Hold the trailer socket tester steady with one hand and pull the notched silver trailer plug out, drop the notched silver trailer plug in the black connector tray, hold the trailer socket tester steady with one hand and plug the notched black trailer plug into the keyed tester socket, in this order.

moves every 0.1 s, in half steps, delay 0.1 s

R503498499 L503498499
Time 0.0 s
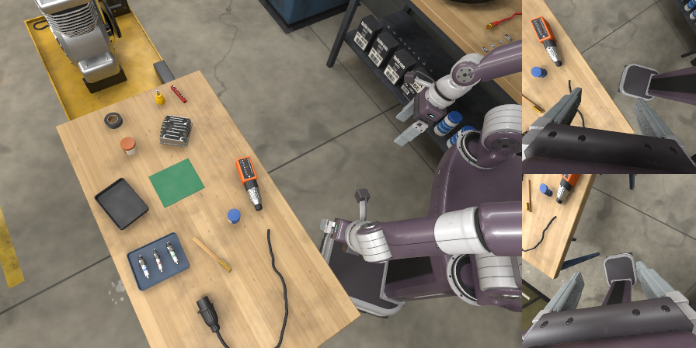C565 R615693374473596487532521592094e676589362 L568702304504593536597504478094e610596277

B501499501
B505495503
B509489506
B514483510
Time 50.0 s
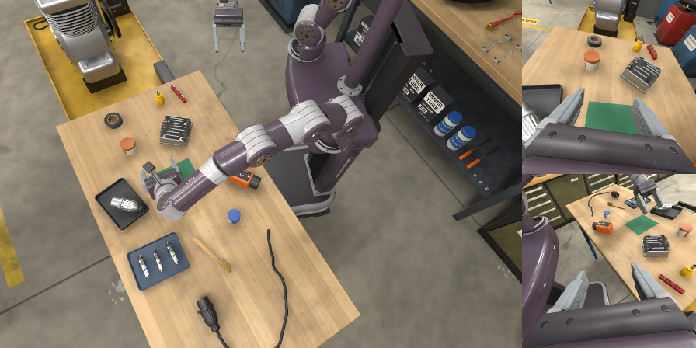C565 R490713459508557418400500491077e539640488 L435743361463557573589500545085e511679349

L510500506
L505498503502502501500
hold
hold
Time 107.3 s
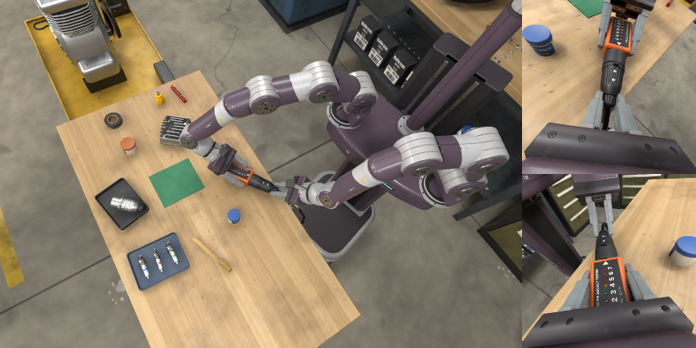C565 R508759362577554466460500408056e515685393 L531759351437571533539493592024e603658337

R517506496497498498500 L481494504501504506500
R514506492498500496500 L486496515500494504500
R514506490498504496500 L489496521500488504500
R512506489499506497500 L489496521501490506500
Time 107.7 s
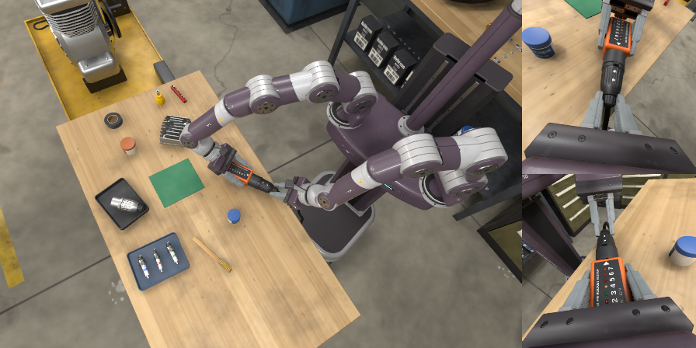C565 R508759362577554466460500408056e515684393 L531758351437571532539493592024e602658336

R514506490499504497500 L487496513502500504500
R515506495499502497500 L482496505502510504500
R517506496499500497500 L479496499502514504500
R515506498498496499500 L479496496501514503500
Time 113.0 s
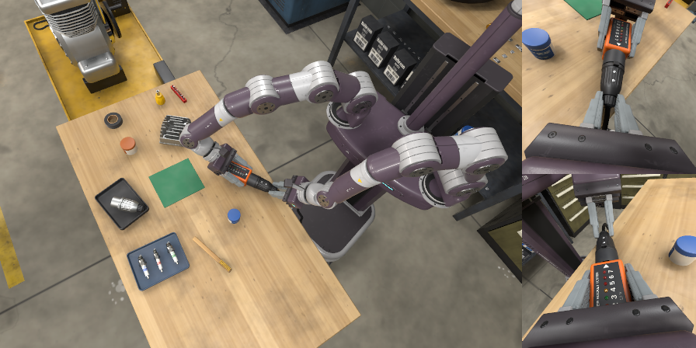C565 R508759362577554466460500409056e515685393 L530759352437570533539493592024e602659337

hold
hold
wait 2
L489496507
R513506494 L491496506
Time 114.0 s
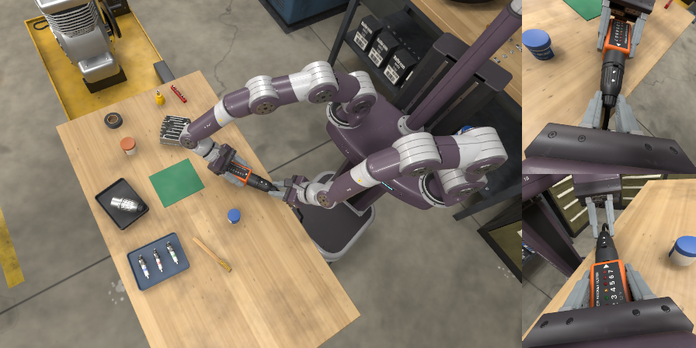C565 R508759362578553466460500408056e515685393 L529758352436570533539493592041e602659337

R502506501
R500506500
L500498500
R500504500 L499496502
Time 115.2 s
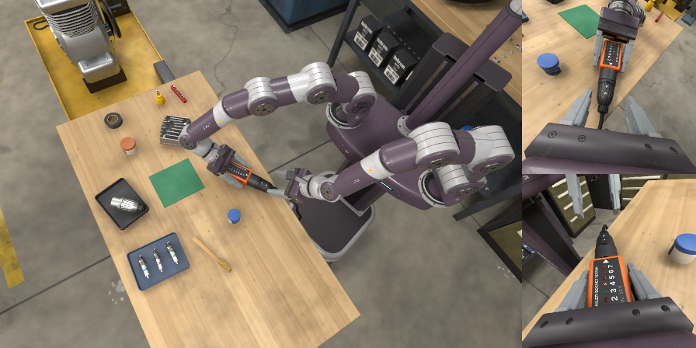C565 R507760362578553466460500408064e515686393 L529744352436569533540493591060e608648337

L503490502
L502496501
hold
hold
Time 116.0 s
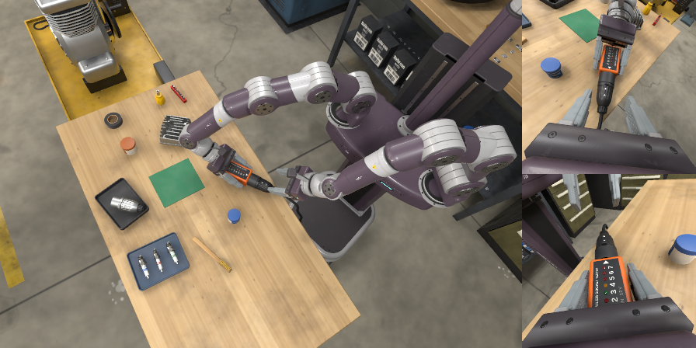C565 R508760362577553466460500408064e515686393 L529741352436569533540493591060e608646338

hold
hold
R503498499500500500521
hold
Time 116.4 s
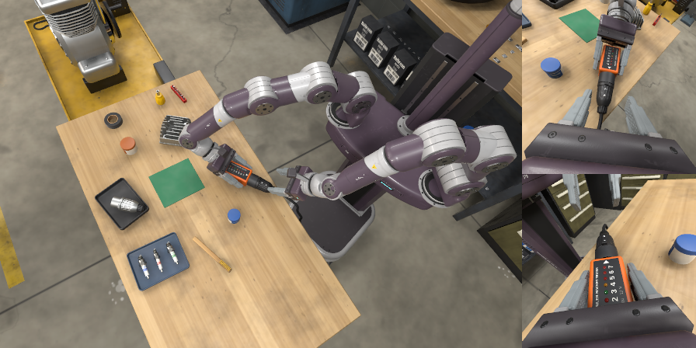C565 R507760362577553466460500408064e515686393 L529741352436569533540493591060e608646338

hold
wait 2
R503496502
R503492502
R503476499
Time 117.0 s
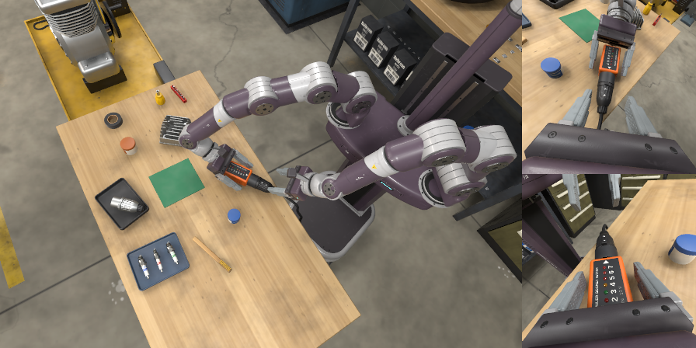C565 R508760362578553466460500408085e515686393 L529741352436569533540493591060e608646338

R503458499
R504444500
R504438500
R503444499
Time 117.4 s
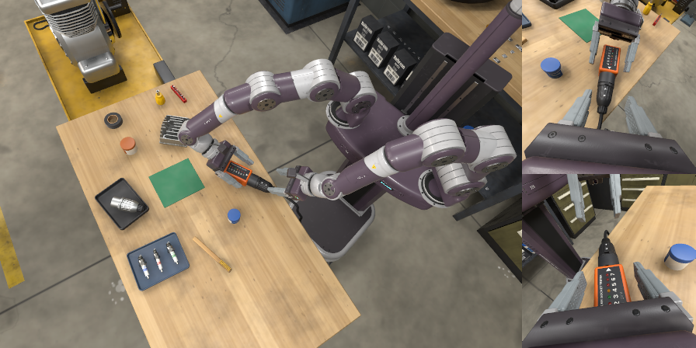C565 R508753362577553466460500409085e516680394 L529741352436569533540493591060e608646338

R502458501
R503476502
hold
hold
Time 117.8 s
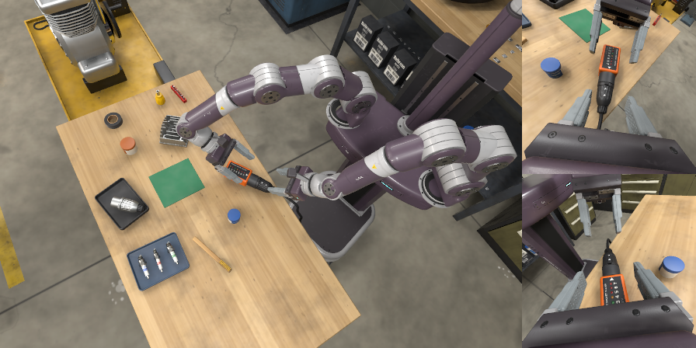C565 R508744362577553466460500408085e518673394 L529741352436569533540493591060e608646338

R503498499
hold
hold
hold
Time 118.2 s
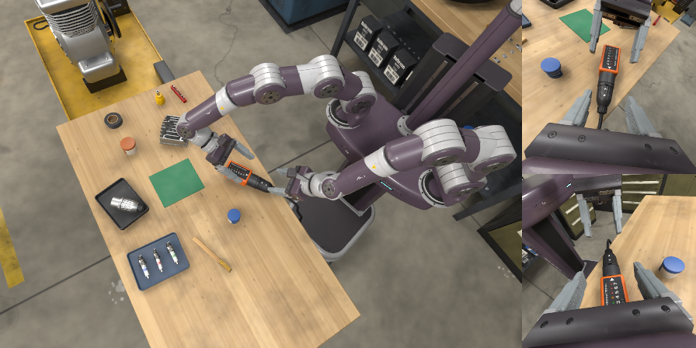C565 R508744362578553466460500408085e518673394 L529741352436569533540493591060e608646338

hold
hold
hold
hold
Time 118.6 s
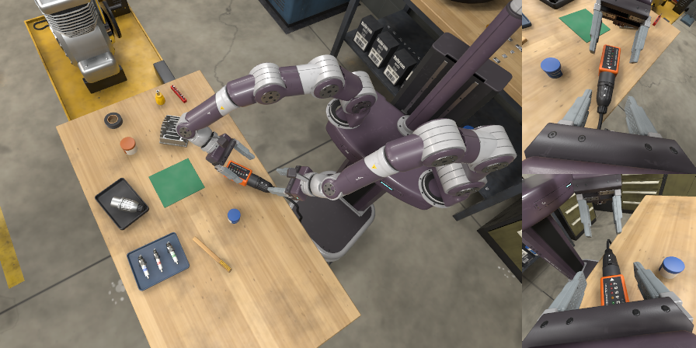C565 R508744362578553466460500408085e518673394 L529741352436569533540493591060e608646338

done
